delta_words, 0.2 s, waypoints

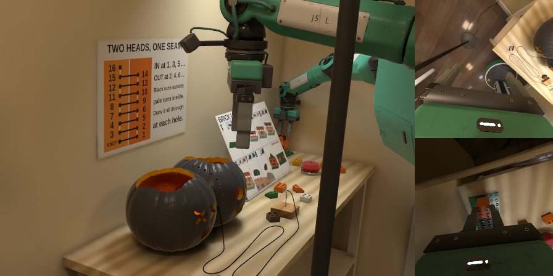R 377 502 2191, 0 100 0, 82 0 -57, 30. L 63 182 801, 0 100 0, -1 0 100, 110. Base. Camera 1345, 1 24 97, 100 -5 0

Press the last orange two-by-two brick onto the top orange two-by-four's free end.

R down 1 away 1 tipaway 0 close 30 L up 1 away 1 B500500500
